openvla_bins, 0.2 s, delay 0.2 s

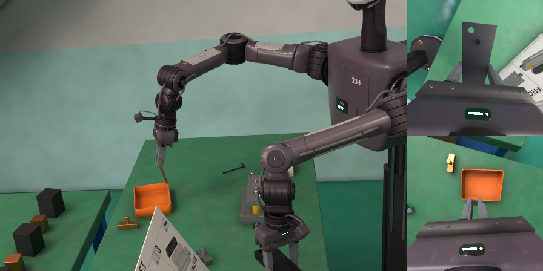R -143 86 2030, -16 93 33, -24 -37 90, 11. L 186 314 1502, 9 91 40, -90 25 -35, 56. Base. Camera 1053, -9 -91 -41

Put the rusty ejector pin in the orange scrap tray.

127 127 129 128 128 128 0 128 128 128 128 128 128 106 128 128 128
